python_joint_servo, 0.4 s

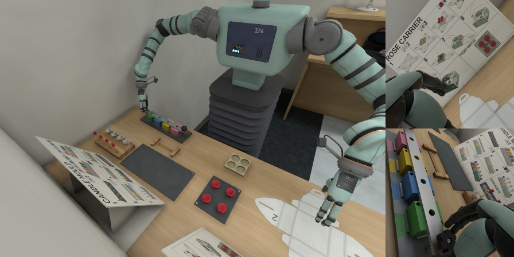R joints -24 80 -13 99 120 -30 -51, 278 -479 872, -1 0 -100, 84 54 -1, 44, tips 12 11 105, 18 68 105, 3 68 105. L joints 9 61 -8 108 68 -76 46, 448 400 983, 0 0 -100, -100 0 0, 81, tips 13 10 103, 18 -89 104, 3 -89 105. Torso joints 358. Base. Camera 813 236 1467, -60 -43 -67, -56 83 -3
right.servo_j([-0.424, 1.397, -0.231, 1.726, 2.099, -0.521, -0.882])
right.gripper.move(0.044)
right.move_thumb(0.012, 0.011, 0.105)
right.move_index(0.018, 0.068, 0.105)
right.move_middle(0.003, 0.068, 0.105)
left.servo_j([0.151, 1.059, -0.145, 1.888, 1.193, -1.319, 0.807])
left.gripper.move(0.081)
left.move_thumb(0.013, 0.010, 0.103)
left.move_index(0.018, -0.089, 0.104)
left.move_middle(0.003, -0.089, 0.105)
torso.move(0.358)
base.move(0.000, 0.000, 0.000)

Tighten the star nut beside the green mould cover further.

right.servo_j([-0.400, 1.354, -0.198, 1.684, 2.167, -0.664, -0.988])
right.move_thumb(0.012, 0.010, 0.104)
left.servo_j([0.151, 1.059, -0.145, 1.889, 1.193, -1.319, 0.807])
